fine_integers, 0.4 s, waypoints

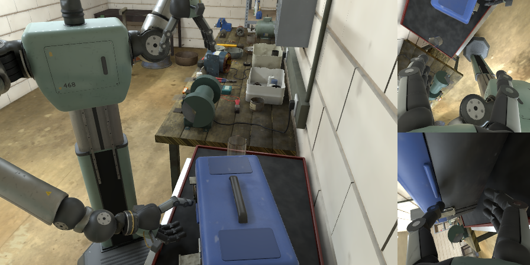R 542 180 1046, -11 93 -36, 5 -36 -93, 77, tips 0 -48 146, 23 47 147, 0 47 147, -23 47 147. L 293 292 1455, -1 0 -100, 0 -100 0, 126, tips 0 76 145, 23 -74 147, 0 -74 147, -23 -74 147. Camera 1087 12 1687, -79 31 -53, 37 93 0
54200,17955,104626,-19379,-1242,673,7690,0,-4785,14642,2303,4700,14688,0,4676,14672,-2303,4724,14676,29331,29193,145451,31369,14,-86,12610,0,7575,14486,2303,-7409,14653,0,-7409,14653,-2303,-7409,14653

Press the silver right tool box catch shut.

56183,17180,107687,-19748,-429,1371,8232,0,-5292,14476,2303,4658,14636,0,4656,14670,-2303,4743,14676,28836,29161,145539,31380,4,-22,12610,0,7575,14486,2303,-7409,14653,0,-7409,14653,-2303,-7409,14653
